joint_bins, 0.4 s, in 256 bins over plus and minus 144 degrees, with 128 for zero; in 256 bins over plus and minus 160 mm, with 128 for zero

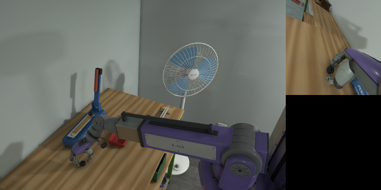R joints 22 79 90 33 -56 -61, 679 -153 23, 0 0 -100, 90 43 0, 35, tips 15 22 121, 24 73 123, 7 73 123, -8 31 77, -18 32 69. Torso joints 646. Base. Camera 385 493 860, 3 -83 -56, -100 -6 4

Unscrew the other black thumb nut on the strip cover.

129 132 118 122 129 142 97 128 128 128 128 128 128 128 128 128 128 128 128 128 128 129 128 128 128 128
